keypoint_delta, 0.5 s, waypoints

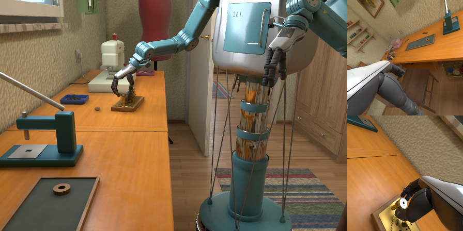R -227 329 1425, 0 100 2, -97 1 -23, 33, tips 15 23 124, 24 70 125, 6 71 125. L 279 143 837, 0 100 0, 60 0 80, 96, tips 15 12 123, 21 -106 124, 4 -106 125. Base. Camera 413, 1 29 96, 100 -2 0

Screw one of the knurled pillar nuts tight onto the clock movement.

R498499503474500525525500467t500500500i500499500m500500500 L500500500 B500500500
